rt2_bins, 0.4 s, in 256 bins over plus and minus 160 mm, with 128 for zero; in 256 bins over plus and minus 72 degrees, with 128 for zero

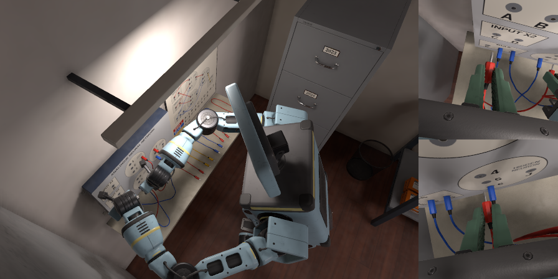R 632 62 170, 48 -10 -87, -36 -93 -9, 11. L 671 213 269, 42 -16 -89, -36 -93 0, 11. Base. Camera 253 495 1346, 10 -53 -84, -98 -20 1

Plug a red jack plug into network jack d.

0 138 123 110 129 129 128 255 128 128 128 128 128 128 255 128 128 128
